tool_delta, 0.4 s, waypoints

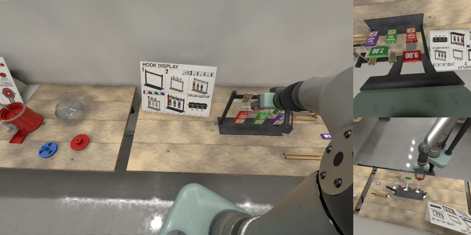R 328 451 368, 2 84 54, -100 0 3, 51. Base. Camera 773, 0 83 56, 100 0 0

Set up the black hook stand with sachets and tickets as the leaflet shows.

R502500503500500500489 B500500500
